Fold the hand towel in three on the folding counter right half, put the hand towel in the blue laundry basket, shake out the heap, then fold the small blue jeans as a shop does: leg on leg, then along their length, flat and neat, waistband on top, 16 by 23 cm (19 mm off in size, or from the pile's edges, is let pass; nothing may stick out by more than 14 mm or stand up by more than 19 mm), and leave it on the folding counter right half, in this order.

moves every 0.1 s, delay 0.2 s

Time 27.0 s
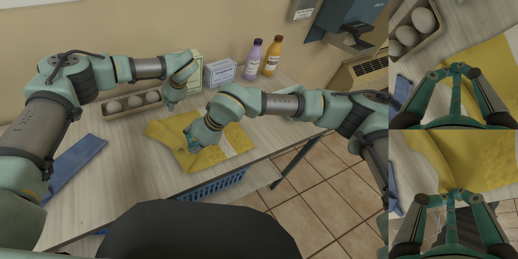C550 R498622334462592511573537443000t500493640i509496645m493497646e589566313 L475622387473591531590512542003t500503647i494494644m483498644e433555330 E505550

L482502489495500495500t500527501i532488504m487491501
L480502488495500495500t500523499i528489502m489491501
L479503487494500495500t500515498
L480503487494500495500m498496501
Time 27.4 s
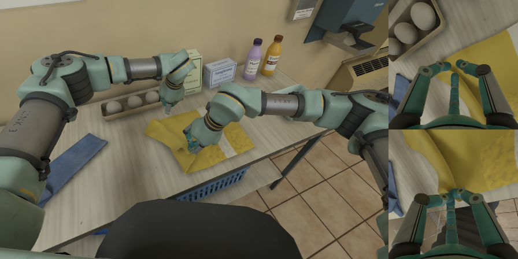C550 R498622334462592511573537443000t500493640i509496645m493497646e588566313 L471623385475593529590511542026t500520648i513489647m476490646e428556329 E505550

L480503487494500495500t500503500
L481502487494500495500i501500499
L480503488494500495500t500499500i499501499m501499500
L480503488494500495500
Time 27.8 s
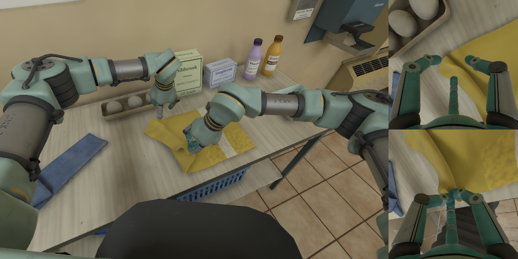C550 R498622334462592511573537443000t500493640i509496645m493497646e589566313 L465625381480595522591509541054t500535647i530482647m469484647e420557327 E505550

L480503487494500495500
L480503487494500495500
L480502487494500495500
L480502488495500495500
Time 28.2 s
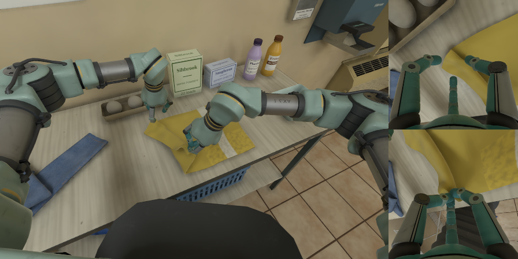C550 R498622334462592511573537443000t500493640i509496645m493497646e589566313 L459626378486598516591507541052t500534647i529483646m470483647e413558325 E505550

L481503487495500495500
L480503487494500495500
L480504487494500495500
L480503488494500495500
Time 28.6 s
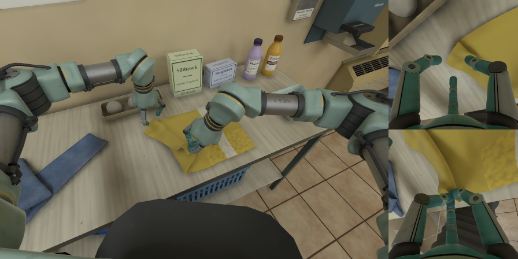C550 R498622334462592511573537443000t500493640i509496645m493497646e589566313 L453627374491599510591504540052t500534647i529483646m470483647e405559322 E505550

L480503488494500495500
L482502488495500495500
L487501491496500496500
L493500494
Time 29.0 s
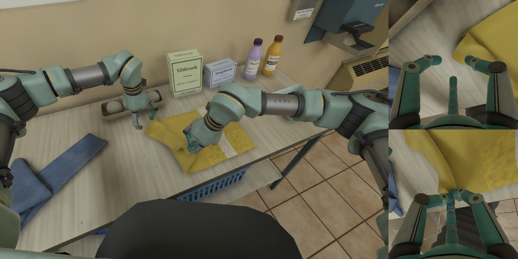C550 R498622334462592511573537443000t500493640i509496645m493497646e589566313 L447629370497600504592501540052t500534647i529483646m470483647e399560318 E505550

hold
hold
hold
L504502499500493501500
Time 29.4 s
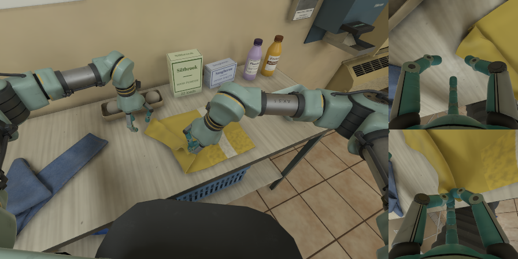C550 R498622334462592511573537443000t500493640i509496645m493497646e589566313 L443630368500600500592500540052t500534647i529483646m470483647e396561316 E505550

L508505499500486501500
L512508500500480500500
L514509500500477500500
L514509500500477500500
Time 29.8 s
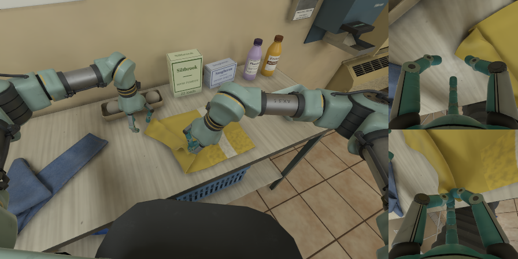C550 R498622334462592511573537443000t500493640i509496645m493497646e589566313 L444631368500600500588500548052t500534647i529483646m470483647e397562316 E505550

L514510500500477500500
L514509500501477500500
L514510500501477500500
L513509500501477500500
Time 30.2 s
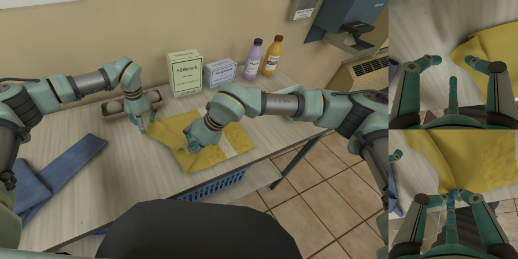C550 R498622334462592511573537443000t500493640i509496645m493497646e589566313 L449634369500600500573500568052t500534647i529483646m470483647e400565318 E505550

L513509500500477500500
L513509500500477500500
L513509500500478500500
L510509499500484500500
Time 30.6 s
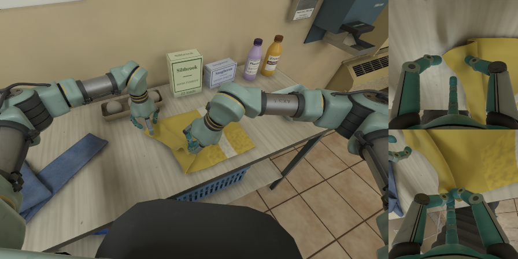C550 R498622334462592511573537443000t500493640i509496645m493497646e589566313 L453638369500600500553500585052t500534647i529483646m470483647e403569319 E505550

L506509499
L502508499
L501508499
L501508499
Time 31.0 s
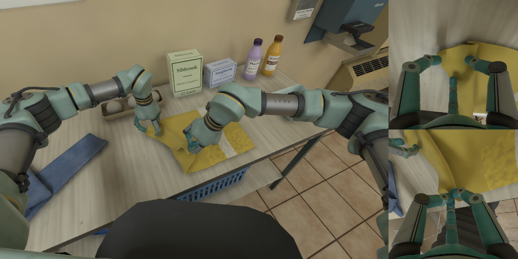C550 R498622334462592511573537443000t500493640i509496645m493497646e589566313 L455641369500600500538500592052t500534647i529483646m470483647e406572319 E505550

L501508498
L500507498
Lt500501501
Lt500502501
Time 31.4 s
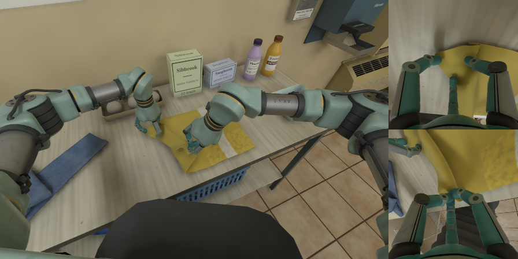C550 R498622334462592511573537443000t500493640i509496645m493497646e589566313 L456643370501600501538499593052t500533646i529483646m470483647e406573320 E505550

L499503498499500501500
Lt500503501
hold
Lt500497501i496503500m504502500
hold
L498504498m504502500
Lt500495500i496502500m504503500e504506500
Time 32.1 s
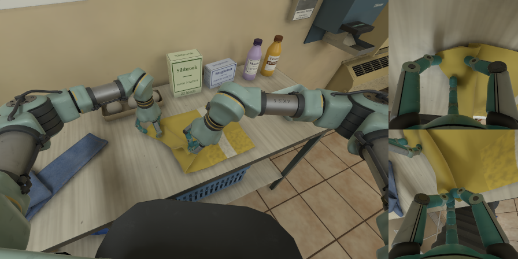C550 R498622334462592511573537443000t500493640i509496645m493497646e588566313 L456643370501600501538499592050t500532646i529483646m471483647e406574320 E505550

L498504497t500495500i496502500m504503500
Lt500500501i496502500m504503500
Lt500501500i496502500m505502500
Li496502500m505502500
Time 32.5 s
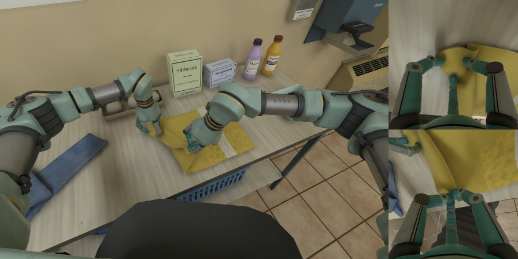C550 R498623334462592511573537443000t500493640i509496645m493497646e588566313 L456643370501600501538498592041t500529646i524486646m475486647e406575319 E505550

Li496502500m505502500
Li496502500m505503499
Lt500501501i496503500m505503500
Li496503500m505503500
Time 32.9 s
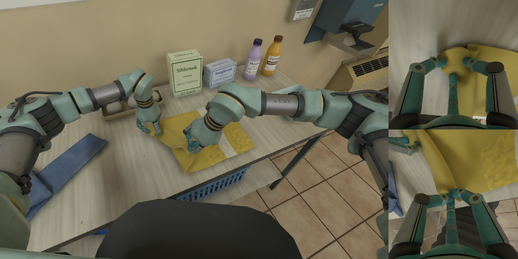C550 R498623334462592511573537443000t500493640i509496645m493497646e588566313 L456644370501600501538499592035t500529646i520488646m479488647e406575319 E505550

Li496503500m504503500
Li496502500m505503500
Li495502500m506503499
Li495502500m506503499
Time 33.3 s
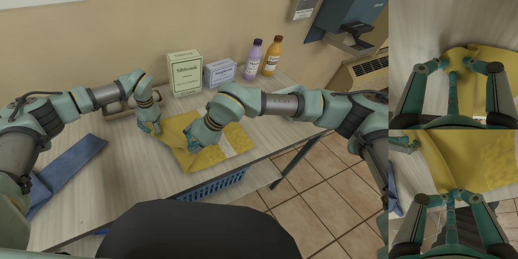C550 R498623334462592511573537443000t500493640i509496645m493497646e588566313 L456644370501600501538499592028t500529646i516491647m484490647e406575319 E505550

Li495503500m506504499
Li495503500
Li495503499m505503499
Li494503499m506503499
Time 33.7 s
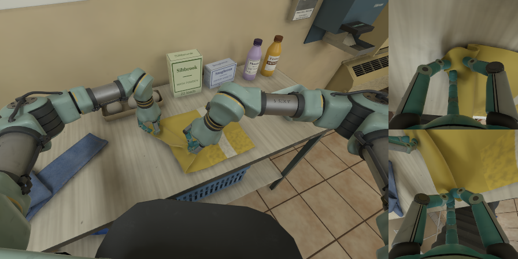C550 R498623334462592511573537443000t500493640i509496645m493497646e588566313 L456644370501600501538499592022t500529646i511493647m488493647e406575319 E505550

Li494503499m503501499
Li494503499
Li493503499
Li493503498
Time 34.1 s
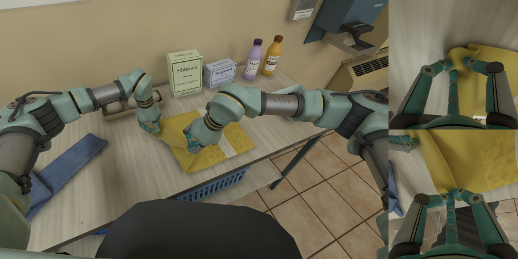C550 R498623334462592511573537443000t500493640i509496645m493497646e588567313 L456643370501600501538499592019t500530646i509496648m488494648e406575319 E505550

Lt500495499i491504495m510505495
Lt500483494i478512483m524513484
Lt500473487i467518469m535519471
Lt500472485i464518464m538519466
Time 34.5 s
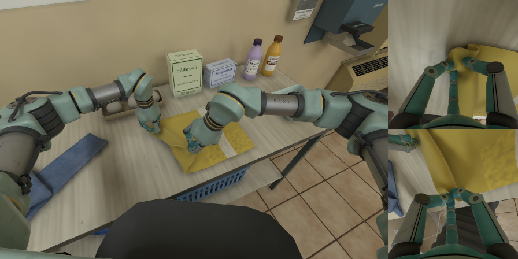C550 R498623334462592511573537443000t500493640i509496645m493497646e588567313 L456643370501600501538499592017t500529646i506498648m488494648e406575319 E505550

Lt500479489i465516466m538516467
Lm538516468
hold
L499502498
hold
L498502498
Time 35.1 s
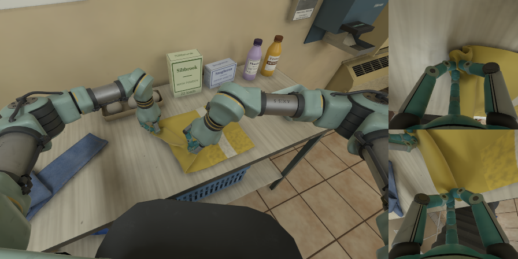C550 R498623334462592511573537443000t500493640i509496645m493497646e589566313 L456644369500600500538500592007t500519643i504503645m489500646e406575319 E505550

hold
hold
hold
L498502498
hold
hold
L498502498
hold
hold
L498502498
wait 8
L499496499500501501500
L501490501500502501500
L502484502
L504480503500503500500
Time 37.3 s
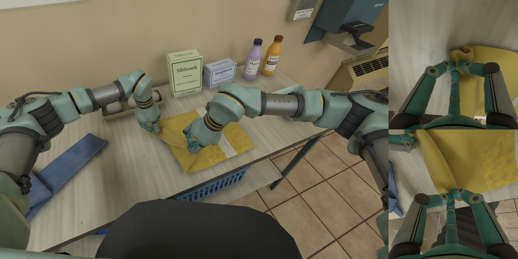C550 R498623334462592511573537443000t500493640i509496645m493497646e588566313 L455644369500600500538500592007t500519643i504503645m489500646e406575319 E505550

L506480504501505502500
L509481505503506503500
L510482506504507504500
L511482506504507505500
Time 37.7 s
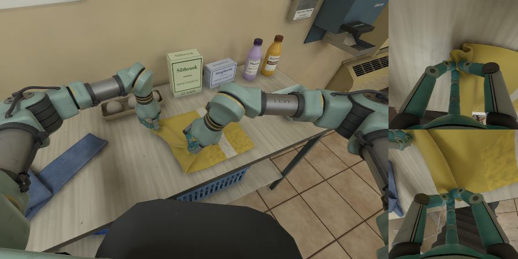C550 R498623334462592511573537443000t500493640i509496645m493497646e589566313 L456639370500600500541500591006t500519643i504503645m489500646e407571320 E505550

L511482507504508505500
L511483507505508505500
L511483507505508505500
L510483507505507505500
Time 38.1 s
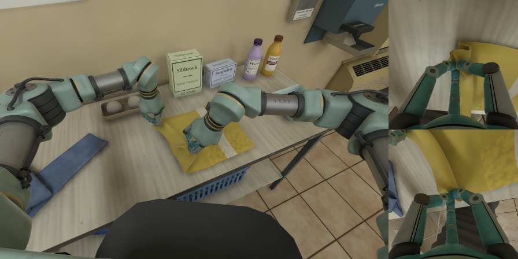C550 R498623334462592511573537443000t500493640i509496645m493497646e589566313 L459634373495600505548498588006t500519643i504503645m489500646e410567322 E505550

L510483506505507505500
L511483507505508505500
L513486508505509506500
L515490509505509507500
